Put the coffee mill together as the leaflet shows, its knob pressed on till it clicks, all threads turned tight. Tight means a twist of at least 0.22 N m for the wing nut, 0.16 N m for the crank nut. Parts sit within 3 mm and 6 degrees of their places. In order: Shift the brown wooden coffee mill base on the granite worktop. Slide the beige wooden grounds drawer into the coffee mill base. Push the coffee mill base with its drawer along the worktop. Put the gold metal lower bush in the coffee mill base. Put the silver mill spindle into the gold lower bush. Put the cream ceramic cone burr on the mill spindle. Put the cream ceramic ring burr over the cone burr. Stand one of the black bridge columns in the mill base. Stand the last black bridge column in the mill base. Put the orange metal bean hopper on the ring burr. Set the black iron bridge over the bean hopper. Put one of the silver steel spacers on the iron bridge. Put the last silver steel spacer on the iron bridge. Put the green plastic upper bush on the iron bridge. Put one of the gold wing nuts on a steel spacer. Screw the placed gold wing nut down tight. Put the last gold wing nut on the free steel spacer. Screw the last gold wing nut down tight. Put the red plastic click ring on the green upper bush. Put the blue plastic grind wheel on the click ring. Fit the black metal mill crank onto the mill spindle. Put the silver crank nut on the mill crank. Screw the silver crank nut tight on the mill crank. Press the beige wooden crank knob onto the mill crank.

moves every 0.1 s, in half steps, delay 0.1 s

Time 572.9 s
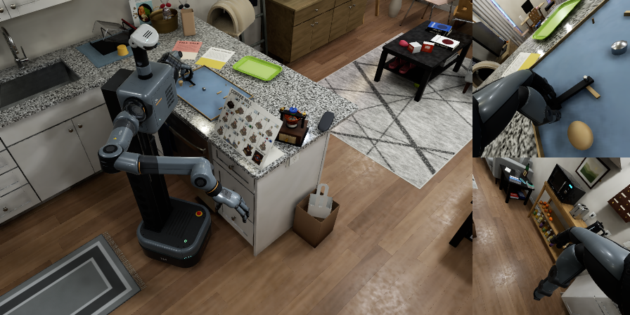C546 R487796465501600500597499474096t516487622i529606623m506607624r482607621e375746490 L401869810500600499420499440027t517476624i525432624m506433624r487460567e368801713

Lt500494499i500504500m500505500
Lt500499499i500504500m500499500
Lt500496499i500499500m500501499
Lt501483496i500505498m500507497r500500498
Lt503470490i499511496m500513495r500500497
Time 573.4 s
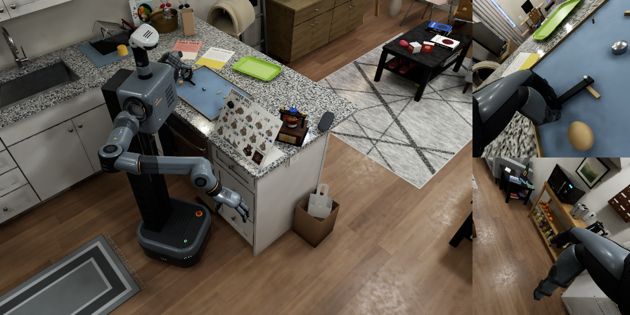C546 R487796465501600500597499474096t516487622i529606623m506607624r482607621e375746490 L401869810500600499420499440023t517475624i525435624m506435624r487460567e368801713

Lt504463484i499517494m500518492r500500497
Lt504464485r500500497
Lr500500497
Lt505466486r500500497
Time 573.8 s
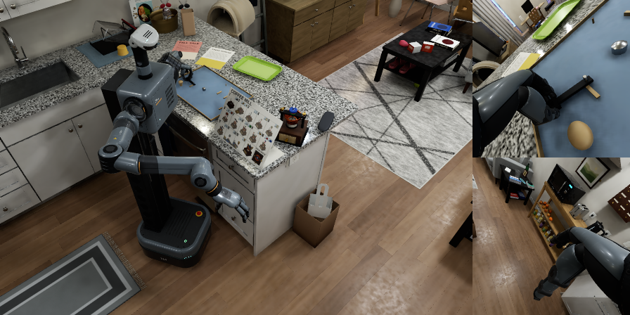C546 R487795465501600500597499474096t516487622i529606623m506607624r482607621e375746490 L401869810500600499420499440020t516472623i525435624m506436624r487460563e368801713

Lr500500497
hold
L500500500r500499497
L500486500
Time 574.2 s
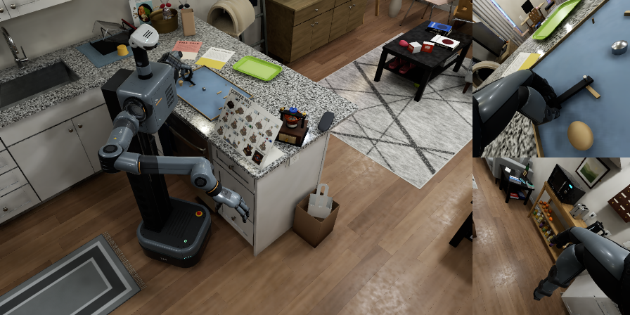C546 R487795465501600500597499474096t516487622i529606623m506607624r482607621e375746490 L401869810500600499420499440020t516472623i525435624m506436624r487460559e368801712

L500466500
L504444501r500499499
L511426499
L523410493
